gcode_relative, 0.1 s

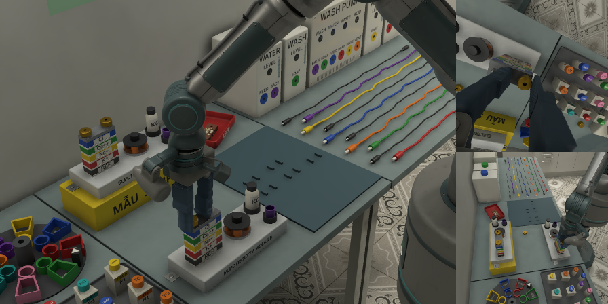R 541 276 145, 1 5 -100, 20 98 5, 38. Base. Camera 47 1115 943, 36 -75 -55, -91 -42 -2

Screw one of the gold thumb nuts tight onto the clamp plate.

G91 G1 X1.4 Y1.5 Z5.7 A0.2 B-0.3 C-0.2 S38.0
